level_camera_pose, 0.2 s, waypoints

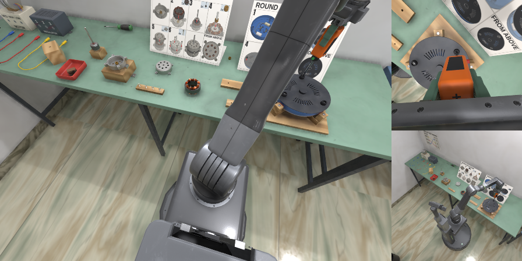R 481 353 597, 0 100 0, 82 0 58, 42. Base. Camera 1432, 0 86 52, 100 0 0
R620588399500600500582500558042 B500500500

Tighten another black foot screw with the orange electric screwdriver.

R620590399500600500582500557032 B500499500
